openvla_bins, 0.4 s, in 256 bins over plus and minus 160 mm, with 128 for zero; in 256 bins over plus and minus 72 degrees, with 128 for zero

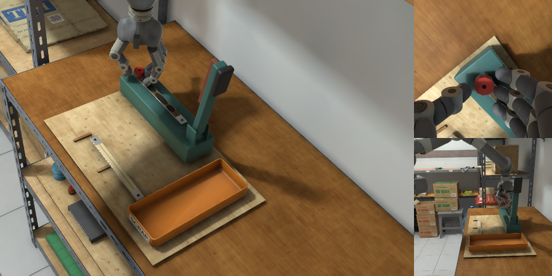R -183 -181 1511, -11 69 72, 99 13 3, 33, tips 0 -30 176, 30 27 178, 0 27 179, -30 27 178. Base. Camera 1086, 11 -69 -72

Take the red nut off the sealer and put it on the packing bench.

122 125 130 119 187 189 56 128 128 128 128 128 128 128 128 128 128 128 128 128 128 128
